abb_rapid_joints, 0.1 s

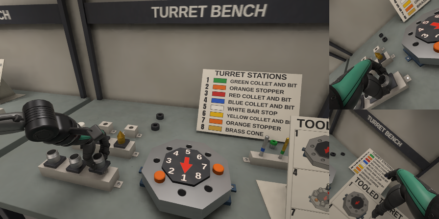R joints 108 107 -64 127 -96 59 -155, 460 -404 305, 42 0 -91, 91 -1 42, 96, tips 15 -12 123, 21 106 124, 4 106 125, -13 107 122, -28 104 102. L joints 131 58 -123 114 74 -49 48, 553 186 91, 0 0 -100, -97 26 0, 27, tips 15 -24 124, 24 -66 126, 6 -67 125, -10 -40 62, -21 -40 56. Torso joints 186. Base. Head -1 15. Camera 186 -2 442, 89 -2 -45, -2 -100 0
T_ROB_R: MoveAbsJ [107.7,107.2,-64.1,126.7,-95.8,58.9,-155.0], vmax, fine, tool0;
T_ROB_R: g_MoveTo 96.0;
T_ROB_R: Set_thumb [15.0,-12.0,123.1];
T_ROB_R: Set_index [21.1,105.7,124.2];
T_ROB_R: Set_middle [4.0,106.3,125.3];
T_ROB_R: Set_ring [-12.5,106.7,121.6];
T_ROB_R: Set_little [-28.1,104.4,102.2];
T_ROB_L: MoveAbsJ [131.2,58.0,-123.1,114.1,73.8,-49.3,48.4], vmax, fine, tool0;
T_ROB_L: g_MoveTo 27.1;
T_ROB_L: Set_thumb [15.3,-24.5,124.4];
T_ROB_L: Set_index [23.9,-66.4,125.6];
T_ROB_L: Set_middle [6.3,-66.9,125.0];
T_ROB_L: Set_ring [-9.8,-40.3,61.5];
T_ROB_L: Set_little [-20.8,-39.9,55.7];
Set_torso [186.3];
Set_base [0.0,0.0,0.0];
Set_head [-1.4,15.0];

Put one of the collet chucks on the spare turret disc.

T_ROB_R: MoveAbsJ [107.6,107.3,-64.3,126.6,-95.8,58.7,-155.0], vmax, fine, tool0;
T_ROB_L: MoveAbsJ [133.5,56.2,-120.8,113.2,77.9,-52.3,47.4], vmax, fine, tool0;
T_ROB_L: g_MoveTo 11.8;
T_ROB_L: Set_thumb [17.3,-45.5,118.4];
T_ROB_L: Set_index [21.9,-55.3,122.6];
T_ROB_L: Set_middle [5.4,-56.9,122.0];
T_ROB_L: Set_ring [-9.9,-40.3,58.5];
T_ROB_L: Set_little [-20.8,-39.9,53.7];
